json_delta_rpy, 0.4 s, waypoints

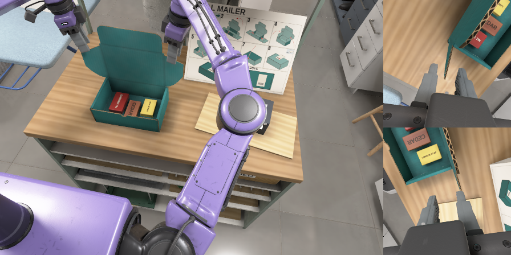R 605 -133 247, 1 15 -99, 99 -13 -1, 30. L 607 164 229, 7 -16 -98, -92 -39 0, 30. Camera 13 -270 749, 56 6 -83, 18 -98 6

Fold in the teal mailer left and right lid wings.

{"right": {"position": {"x": 23.3, "y": -5.3, "z": -17.4}, "rotation": {"roll": 1.5, "pitch": -0.5, "yaw": 9.4}}, "left": {"position": {"x": 0.0, "y": -0.1, "z": 0.2}, "rotation": {"roll": -0.2, "pitch": 0.1, "yaw": -0.1}}}
